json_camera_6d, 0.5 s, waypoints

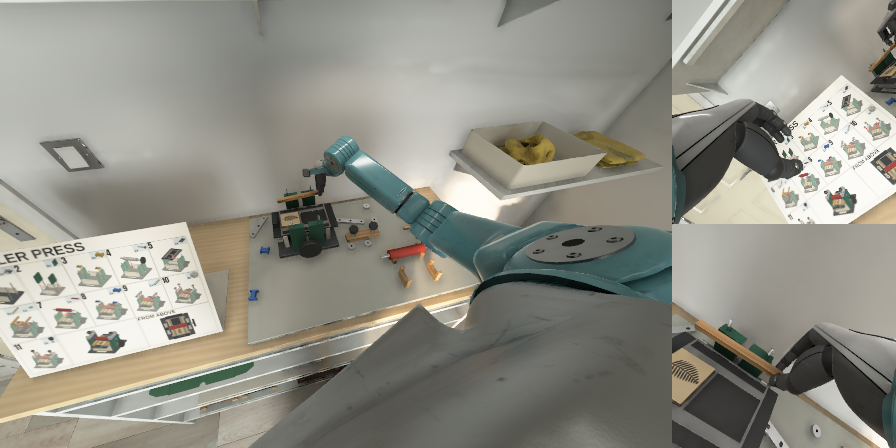R -56 -115 747, -15 66 73, -25 -74 62, 1, tips 16 34 125, 16 56 126, 6 44 65. L -484 154 292, -9 26 96, 17 96 -24, 40, tips 15 -19 124, 24 -75 125, 6 -74 125. Base. Head -36 47. Camera 1503, 0 -68 -73
{"right": {"position": [-0.056, -0.115, 0.747], "rotation": [-0.956, 0.089, -0.278, -0.250, -0.743, 0.621], "gripper": 0.001, "thumb": [0.016, 0.034, 0.125], "index": [0.016, 0.056, 0.126], "middle": [0.006, 0.044, 0.065]}, "left": {"position": [-0.484, 0.154, 0.292], "rotation": [0.981, -0.141, 0.134, 0.171, 0.955, -0.242], "gripper": 0.040, "thumb": [0.015, -0.019, 0.124], "index": [0.024, -0.075, 0.125], "middle": [0.006, -0.074, 0.125]}, "base": [0.000, 0.000, 0.000], "head": [-0.630, 0.821]}

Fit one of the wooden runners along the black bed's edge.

{"right": {"position": [-0.054, -0.094, 0.772], "rotation": [-0.955, 0.096, -0.280, -0.267, -0.692, 0.671], "gripper": 0.000, "thumb": [0.017, 0.042, 0.123], "index": [0.017, 0.049, 0.123], "middle": [0.006, 0.044, 0.065]}, "left": {"position": [-0.484, 0.154, 0.292], "rotation": [0.981, -0.141, 0.134, 0.171, 0.955, -0.241], "gripper": 0.040, "thumb": [0.015, -0.019, 0.125], "index": [0.024, -0.074, 0.126], "middle": [0.007, -0.074, 0.125]}, "base": [0.000, 0.000, 0.000], "head": [-0.629, 0.821]}
